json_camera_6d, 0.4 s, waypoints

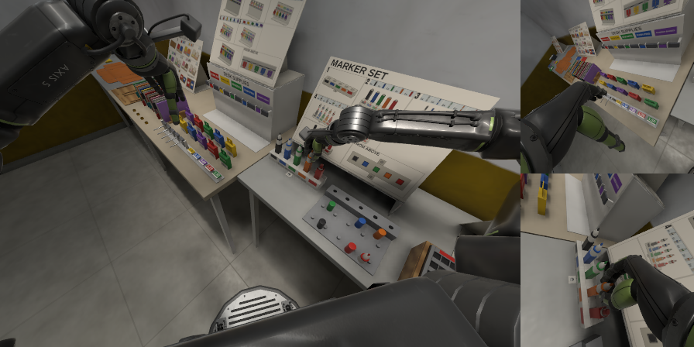R 177 -60 601, 0 64 77, -16 -76 64, 12, tips 14 33 124, 24 61 125, 6 60 125, -11 43 56, -22 42 50. L -212 -170 446, 0 66 75, 21 74 -64, 96, tips 15 12 123, 21 -106 124, 4 -106 125, -13 -107 122, -28 -104 102. Base. Camera 525, 0 -66 -75
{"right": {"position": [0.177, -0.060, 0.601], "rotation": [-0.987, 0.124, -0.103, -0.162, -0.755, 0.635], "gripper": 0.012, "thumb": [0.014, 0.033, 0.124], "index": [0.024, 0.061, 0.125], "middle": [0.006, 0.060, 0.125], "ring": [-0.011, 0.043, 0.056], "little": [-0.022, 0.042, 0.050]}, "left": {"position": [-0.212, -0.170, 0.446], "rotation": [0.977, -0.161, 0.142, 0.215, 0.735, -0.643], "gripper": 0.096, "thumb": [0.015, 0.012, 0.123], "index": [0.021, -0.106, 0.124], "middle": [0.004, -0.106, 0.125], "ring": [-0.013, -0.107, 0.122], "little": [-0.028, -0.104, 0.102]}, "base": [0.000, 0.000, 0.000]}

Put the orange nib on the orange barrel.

{"right": {"position": [0.176, -0.060, 0.602], "rotation": [-0.785, -0.460, 0.416, 0.620, -0.604, 0.501], "gripper": 0.001, "thumb": [0.017, 0.047, 0.119], "index": [0.022, 0.055, 0.123], "middle": [0.006, 0.054, 0.123], "ring": [-0.010, 0.043, 0.056], "little": [-0.022, 0.042, 0.050]}, "left": {"position": [-0.212, -0.170, 0.446], "rotation": [0.977, -0.162, 0.141, 0.215, 0.736, -0.642], "gripper": 0.096, "thumb": [0.015, 0.012, 0.123], "index": [0.021, -0.106, 0.124], "middle": [0.004, -0.106, 0.125], "ring": [-0.013, -0.107, 0.122], "little": [-0.028, -0.104, 0.102]}, "base": [0.000, 0.000, 0.001]}
